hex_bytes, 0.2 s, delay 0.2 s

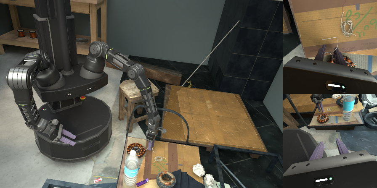R -336 997 962, 75 64 14, 18 0 -98, 45. L 175 1168 1108, 3 100 -2, -43 0 -90, 31. Camera 1212, 5 54 84, 100 -9 0

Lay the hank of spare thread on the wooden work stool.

80080080080080080096A8B287276A7DB9328A18DC
